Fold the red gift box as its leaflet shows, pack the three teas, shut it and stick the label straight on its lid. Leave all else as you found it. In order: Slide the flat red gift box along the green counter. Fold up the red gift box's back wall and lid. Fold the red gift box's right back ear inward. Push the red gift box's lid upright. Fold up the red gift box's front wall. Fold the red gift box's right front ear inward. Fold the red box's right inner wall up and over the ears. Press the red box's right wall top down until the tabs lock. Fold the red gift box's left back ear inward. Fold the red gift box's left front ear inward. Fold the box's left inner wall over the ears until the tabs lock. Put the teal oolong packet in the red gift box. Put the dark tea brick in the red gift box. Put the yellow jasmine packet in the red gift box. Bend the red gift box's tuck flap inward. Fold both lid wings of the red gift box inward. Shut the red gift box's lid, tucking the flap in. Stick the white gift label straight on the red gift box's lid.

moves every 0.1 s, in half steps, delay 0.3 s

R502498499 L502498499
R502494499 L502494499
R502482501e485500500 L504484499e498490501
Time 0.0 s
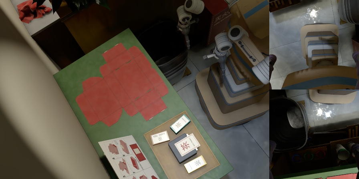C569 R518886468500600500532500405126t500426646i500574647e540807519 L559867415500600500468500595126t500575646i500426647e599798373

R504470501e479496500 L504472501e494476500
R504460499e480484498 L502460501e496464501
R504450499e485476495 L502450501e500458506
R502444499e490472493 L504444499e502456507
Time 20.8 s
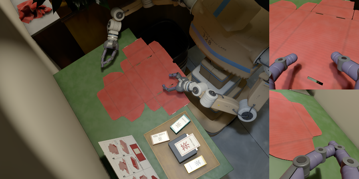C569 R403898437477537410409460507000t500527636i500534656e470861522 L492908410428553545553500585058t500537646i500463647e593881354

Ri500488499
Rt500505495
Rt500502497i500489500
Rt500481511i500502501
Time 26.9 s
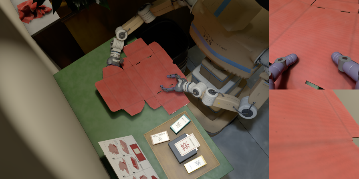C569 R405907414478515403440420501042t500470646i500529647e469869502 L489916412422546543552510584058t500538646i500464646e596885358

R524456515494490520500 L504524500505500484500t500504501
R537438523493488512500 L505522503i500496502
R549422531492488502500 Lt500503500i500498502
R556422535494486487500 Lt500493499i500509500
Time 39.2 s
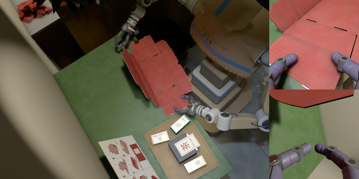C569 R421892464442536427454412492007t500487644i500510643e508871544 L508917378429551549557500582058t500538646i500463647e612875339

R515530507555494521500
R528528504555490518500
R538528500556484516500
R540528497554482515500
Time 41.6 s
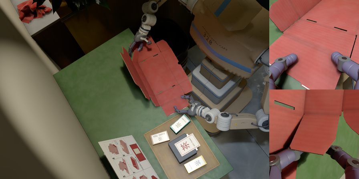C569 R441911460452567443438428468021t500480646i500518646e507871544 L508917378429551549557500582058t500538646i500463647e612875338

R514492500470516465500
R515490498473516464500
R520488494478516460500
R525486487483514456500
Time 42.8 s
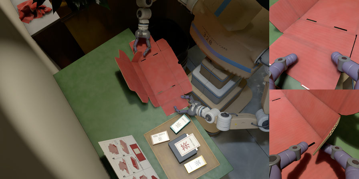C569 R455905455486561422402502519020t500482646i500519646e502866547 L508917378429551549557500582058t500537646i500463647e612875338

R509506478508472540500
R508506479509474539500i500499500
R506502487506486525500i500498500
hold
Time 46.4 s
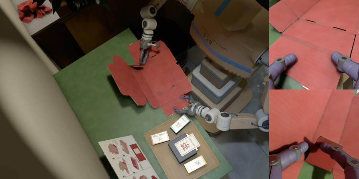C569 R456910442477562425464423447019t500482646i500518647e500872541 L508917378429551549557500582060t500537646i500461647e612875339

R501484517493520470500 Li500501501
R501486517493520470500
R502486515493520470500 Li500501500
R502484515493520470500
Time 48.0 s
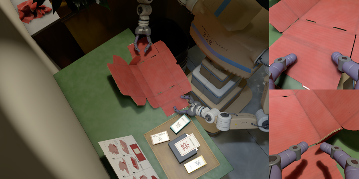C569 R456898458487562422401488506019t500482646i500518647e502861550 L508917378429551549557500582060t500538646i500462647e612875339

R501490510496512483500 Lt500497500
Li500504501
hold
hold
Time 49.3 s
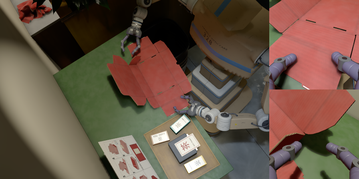C569 R433897456462537415408473530041t500471646i500528647e508874542 L508917378429550549557500582060t500538646i500462647e612875339

R426508467492504550500
R445510456502494549500
R463508446512484548500 Li500506500
R479504439519480545500
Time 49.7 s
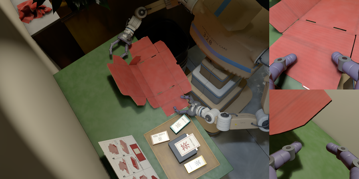C569 R413899451448509415426446540042t500470646i500529647e502882529 L508917378429550549557500582060t500538646i500462646e612875339

R489498434522480544500 Li500507500
R506486426522480544500
R521476421521480542500
R527470434516482534500 Lt500495500
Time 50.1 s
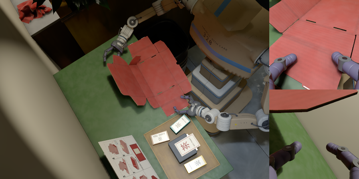C569 R405901440456496410447421529042t500470646i500529647e487879518 L508917378429550549557500582060t500538646i500462646e612875339

R528468459511486521500
R540456492503488502500
R552444519499488487500
R562432532498486477500 Lt500494500i500507501
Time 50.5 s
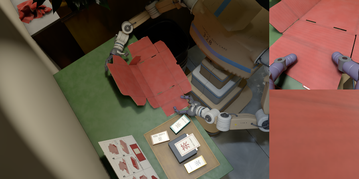C569 R408897424470498405471405511042t500470646i500529647e478875513 L507917378429550550557500582060t500539646i500463646e612875339

R567428535497484472500
R570438535497484467500
R569450534498484466500
R569458534498484466500e524478548
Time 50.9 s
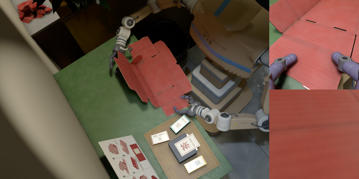C569 R418886426479501402464407507042t500470646i500529647e482874523 L508917378429550549557500582060t500538646i500462646e612875339

R567466533501486465500
R562476530504488464500 Lt500494500i500508500
R553486524505490465500
R544492521508492465500
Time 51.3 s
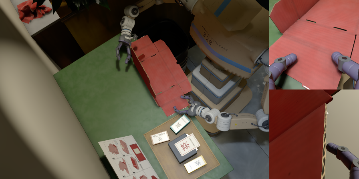C569 R433875434490503401442419503042t500470646i500529647e488870534 L508917378429550549557500582059t500538646i500462647e612875339

R539496517510494466500
R539500517510494466500
R539502517511494464500
R539508517511496464500 Lt500494499
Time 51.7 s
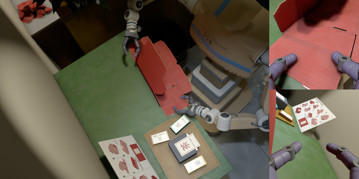C569 R445872440499510400422437495041t500471646i500529647e493867541 L508917378429550549557500582059t500538646i500462647e612875339

R539516517511496467500 Li500509499
R540522518513496468500
R539524517512498470500 Lt500493500
R534522514509500475500
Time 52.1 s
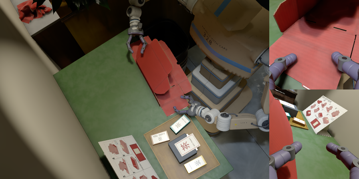C569 R453873444506517402409460488041t500471646i500529647e495865544 L508917378429550550558500582059t500538646i500462647e612875339

R526518512507498481500
R516510505t500499500 Li500510499
R506502502502500497500
Rt500498500
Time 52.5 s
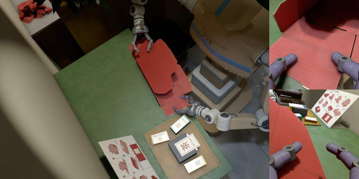C569 R461878448511523403403483484041t500471646i500529647e499864547 L508917378429550550558500582059t500538646i500462647e612875339

hold
R498496496500500504500 Li500511499
R485486490495502516500
R470476484490504527500
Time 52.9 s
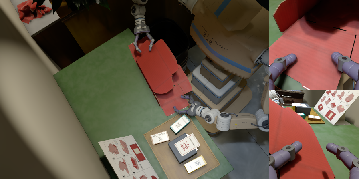C569 R463880449513525404402488483041t500471646i500529647e499863547 L508917378429550550558500582059t500538646i500462647e612875339

R465470480486504534500
R462470481485504535500
R462474481488504535500 Li500512498
R462480478488504535500
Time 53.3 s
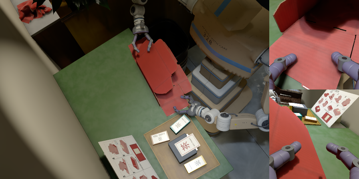C569 R460878448511523403403480485042t500470646i500529647e498864546 L508917378429550550558500582059t500538646i500462647e612875339

R463490479489506536500
R462498481489506536500t500501500 Li500511499
R463500479489506536500
R462500478490506534500
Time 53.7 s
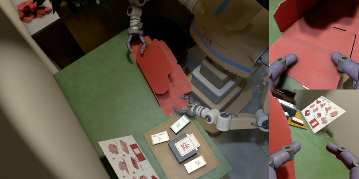C569 R450872443503514401413452491043t500469646i500529647e495866543 L508917378429550550558500582058t500538646i500463646e612875339

R454506476492508535500
R449512475495510535500
R445516482496516528500
R446520499497520517500 Li500510500
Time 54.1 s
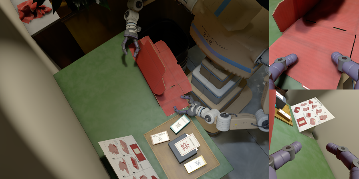C569 R441872438496506400429430499042t500470646i500529647e492868539 L508917378429550550558500582058t500538646i500463646e612875339

R457524539494528498500
R472526575490534482500 Lt500493500
R492516587489538472500
R508504581489540469500
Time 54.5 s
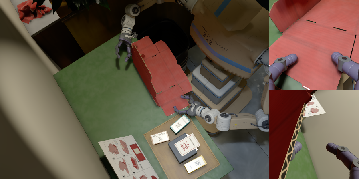C569 R429875435485501401444417508042t500470646i500529647e489871534 L508917378429550550558500582058t500538646i500464646e612875339

R524494574487542468500
R530486564488538471500
R520488539492524483500
R507496511 Li500509499
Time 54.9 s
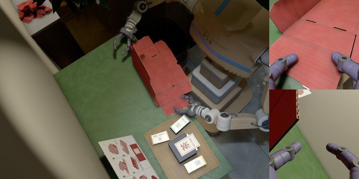C569 R426879452459499409436429530042t500470646i500529647e506876538 L508917378429550550558500582058t500538646i500464647e612875339

hold
R499498497
R507498500 L506526502t500491500i500510500
R535506515503492507500 L507504504t500494500i500506500
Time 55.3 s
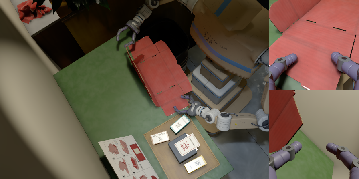C569 R429878462443500418434441546042t500470646i500529647e522878539 L508917378429550550557500582058t500537646i500463647e612875339

R567516521509484515500 L508480510496500495500
R581518480518478521500 L512472541502502501500t500496500
R584518427522472521500 L516474569507502507500t500498500i500501500
R582520400525470520500 L518490587512502507500t500486496i500518495
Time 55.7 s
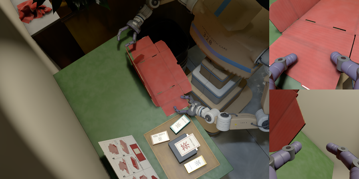C569 R432879463445500417434439544042t500470646i500529647e524877541 L508917378430551549557500582054t500534647i500463647e612875338

R578522398527470522500 L518496594512504507500t500498500i500502500
R578520398527470522500 L521500598512504510500t500503501i500499501e515532540
R580520399528470520500 L521500598512504510500e516532546
R580520399529470521500 L521500598512504510500t500503500e515532552
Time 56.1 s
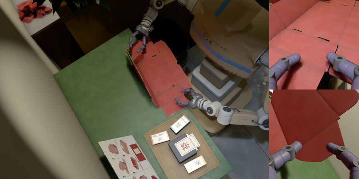C569 R450884451461506408438424521042t500470646i500529647e526876543 L511913391429547552559498581039t500527646i500472646e614879342

R572522408528470523500 L521500598512504510500i500499500
R547528444532470527500 L521500598514504509500
R521534482535470534500 L521500598514504509500
R502538508537470540500 L519500597512504510500
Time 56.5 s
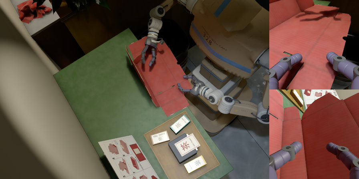C569 R467889429479521404450414492042t500470646i500529647e517880537 L514913413428537559561495579042t500530646i500471647e617886352

R494540520535472541500 L521502598511504509500
R492540524537472542500 L521500601511504509500
R493538522534474540500 L520500593511504509500
R496522514520484524500 L514498553508502505500
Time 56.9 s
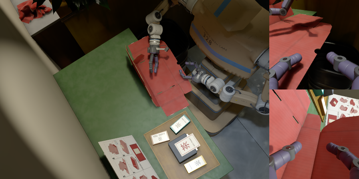C569 R473897422492541409477410462042t500470646i500529647e503878534 L518913434428527564564491576042t500530646i500471647e620892366

R500506504509494508500 L507498519
hold
R504496498500500500500
R503496499
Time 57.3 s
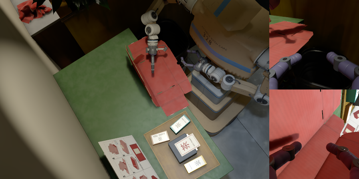C569 R471905427494558419508419442042t500470646i500529647e494874534 L522913452428518567567489574042t500530646i500471647e621895378

hold
hold
hold
R504496500 L503500499
hold
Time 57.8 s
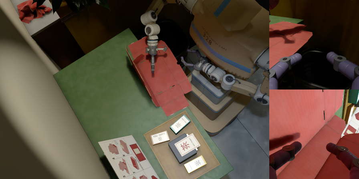C569 R471905427494559419509420441042t500470646i500529647e493873534 L522913452428518567567489574042t500530646i500471647e621895378

L503500499
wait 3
R503498499 L501498498
R503498495 L499498497 B499500498
R502498489500498500500 L499498494500498500500 B498500496
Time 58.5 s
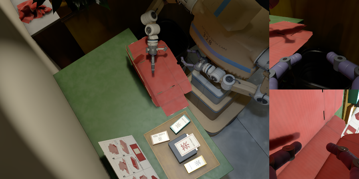C569 R471905427494559419509420441042t500470646i500529647e493873534 L522914452428518567567489574042t500530646i500471647e621895378

R500496486500496500500 L498496492500496500500 B497500494
R500496481500496500500 L497498486499496502500 B496499491
R499498478500496500500 L496498483499496502500 B495499489
R498498473500494500500 L494498482500494500500 B494500488
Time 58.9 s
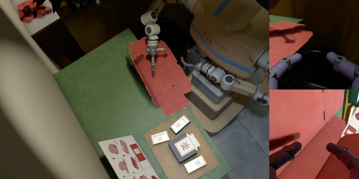C569 R471905427494559419509420441042t500470646i500529647e493874534 L521914452428518567566489574042t500530646i500471647e621895378

R497496470500494500500 L493498480500494500500 B493500486
R497496466500494500500 L492498477500494500500 B493499484
R496498463500494500500 L489498475500494500500 B492499482
R494498460500492500500 L489498474500492500500 B491499482
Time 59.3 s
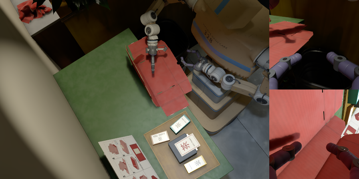C569 R471905427495559419509420441042t500470646i500529647e493875533 L521914452428518567566489574042t500530646i500471647e621895378

R497496455502492501500 L489498469500492500500 B490499480
R497494453499492502500 L489496469500490500500e500498487 B490499478
R494496453499490502500 L486496469502490501500e499498488 B489500478
R493496450500490500500 L487498467500492500500 B489500478
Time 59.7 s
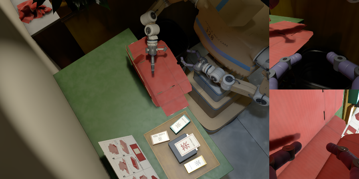C569 R471905427495559419509420441042t500470646i500529647e495877532 L521914452428518567566489574042t500530646i500471647e620894377

R494496449500492500500 L489498466499490502500 B489499477
R494498449500492500500 L486498466499490502500 B489499476
R495498450500490500500 L486498466500490500500 B489499476
R494496450502490501500 L486498464500490500500 B489499476
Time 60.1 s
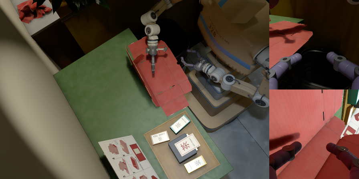C569 R471905426495559419509420441042t500470646i500529647e499878529 L521913452428518567566489574042t500530646i500471647e619894375

R493496449502490501500 L487498465500490500500 B488499476
R496496452500492500500 L488496468500490500500 B489499477
R495496452500492500500 L488496467500490500500 B489499477
R493498454499492502500 L487498469500492500500 B490499478
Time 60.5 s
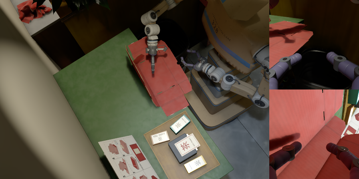C569 R471905427495559419509420441042t500470646i500529647e502877527 L521914452428518567566489574042t500530646i500471647e619894374

R496496455499492502500 L487498471502492501500 B490500480
R497496458500492500500 L489498472499492502500 B491500481
R497496462500494500500 L492498473500492502500 B492499482
R496498466500494500500 L491498477500494500500 B492499484
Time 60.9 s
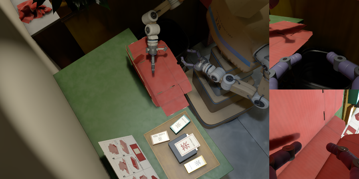C569 R471905427495559419509420441042t500470646i500529647e507875526 L521913452428518567566489574042t500530646i500471647e618893373

R496496470500494500500 L492498482500494500500 B493499486
R496496472 L494498482500494500500 B494500487
R497496477500496500500 L495498485500496500500 B495500489
R499498482 L495498485500496500500 B495500491
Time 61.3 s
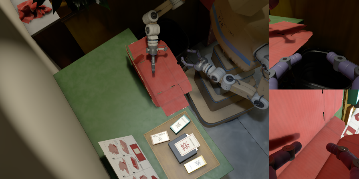C569 R472905427495558419509420441042t500470646i500529647e510873524 L522913452428518567566489574042t500530646i500471647e617893372

R501498486502498502500 L496498489 B496499493
R501498492 L499498494500498500500 B498499495
R501496496500498500500
hold
